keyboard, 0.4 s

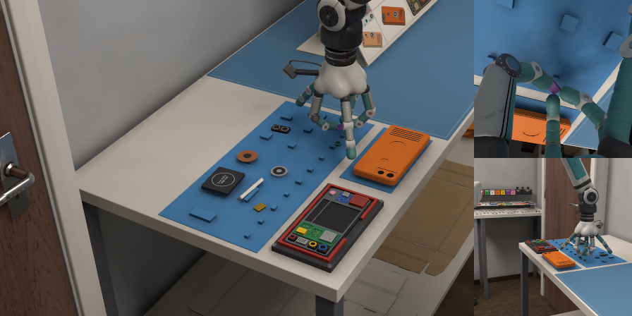R 151 846 1322, 0 100 0, 93 0 38, 16, tips 0 -15 133, 108 -35 134, 10 13 134, -10 14 133, -110 -36 132. Base. Camera 874, -4 57 82, 100 6 0

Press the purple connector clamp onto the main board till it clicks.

> a8 r4 s25 x15
